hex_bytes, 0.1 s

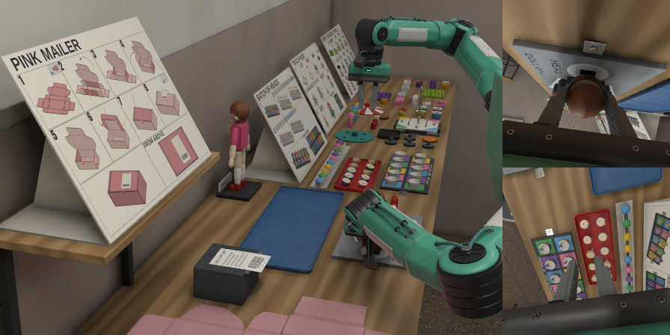R 338 519 1948, 1 100 1, -95 1 30, 23. L 297 716 1487, 24 64 73, -95 -1 32, 52. Base. Camera 773, 0 34 94, 100 -1 0

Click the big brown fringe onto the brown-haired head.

800800800800800800CAB80E7FB80F8008008009D9800800800
